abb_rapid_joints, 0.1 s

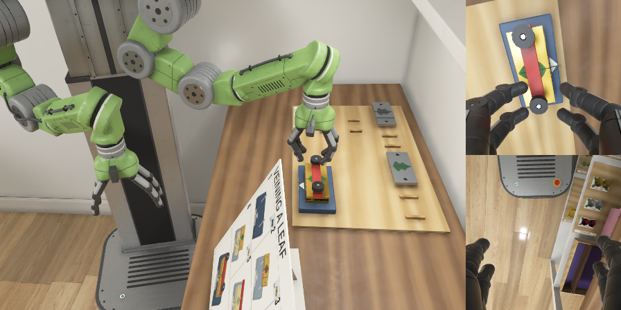R joints -45 -41 90 65 118 150 73, 316 38 92, 0 0 -100, 0 100 0, 126, tips 18 -74 147, 18 74 147, -18 74 147, -18 -74 147. L joints 61 -37 91 61 65 -153 68, 248 502 107, 0 0 -100, -43 -90 0, 38, tips 19 27 146, 18 -27 146, -18 -26 146, -18 26 146. Torso joints 641. Base. Camera 1057 242 755, -79 6 -61, 12 99 -7
T_ROB_R: MoveAbsJ [-45.0,-41.4,89.6,65.2,118.4,149.7,73.4], vmax, fine, tool0;
T_ROB_R: g_MoveTo 126.1;
T_ROB_R: Set_thumb [18.4,-73.8,146.7];
T_ROB_R: Set_index [18.4,73.6,146.7];
T_ROB_R: Set_middle [-18.4,73.6,146.7];
T_ROB_R: Set_ring [-18.4,-73.6,146.7];
T_ROB_L: MoveAbsJ [61.1,-37.4,91.0,61.4,64.7,-153.3,68.2], vmax, fine, tool0;
T_ROB_L: g_MoveTo 37.6;
T_ROB_L: Set_thumb [18.7,26.7,146.4];
T_ROB_L: Set_index [18.4,-26.9,146.4];
T_ROB_L: Set_middle [-18.4,-26.4,146.5];
T_ROB_L: Set_ring [-18.4,26.1,146.3];
Set_torso [640.8];
Set_base [0.0,0.0,0.0];

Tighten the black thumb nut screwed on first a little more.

T_ROB_R: MoveAbsJ [-45.0,-41.4,89.4,65.3,118.5,149.7,73.4], vmax, fine, tool0;
T_ROB_L: MoveAbsJ [63.4,-38.9,91.6,62.0,64.1,-152.7,88.9], vmax, fine, tool0;
T_ROB_L: Set_index [18.4,-26.1,146.1];
T_ROB_L: Set_middle [-18.4,-25.7,146.7];
T_ROB_L: Set_ring [-18.4,26.2,146.2];
Set_base [-0.1,0.1,0.0];
